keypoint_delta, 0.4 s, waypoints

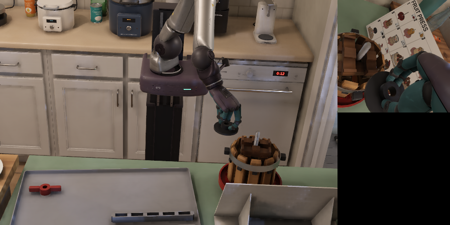R 237 850 1398, 0 100 1, 76 1 -65, 28, tips 15 24 124, 24 66 126, 7 67 125, -10 43 56, -22 42 51. Base. Camera 2005, 2 50 86, 100 -5 0

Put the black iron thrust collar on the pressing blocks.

R611491509518500493487499503t504529490i498485495m499486494r500500500l501499501
